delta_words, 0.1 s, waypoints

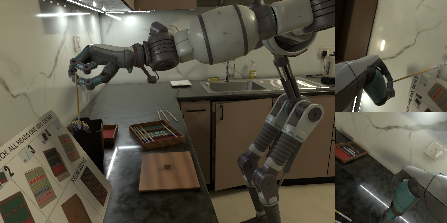R -163 218 1690, 0 100 0, -98 0 -18, 119, tips 21 -14 152, 30 130 154, 6 130 154. L -249 119 730, -65 50 -57, 75 54 -38, 0, tips 24 -49 132, 28 -66 135, 9 -55 81. Base. Camera 1284, -1 28 96, 100 4 0

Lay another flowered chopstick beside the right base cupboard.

R down 1 tipaway 0i500500500m500500500 L right 40 up 20 away 40 tipaway 5 cw 1t501499499i500502499m500501501 B500500500
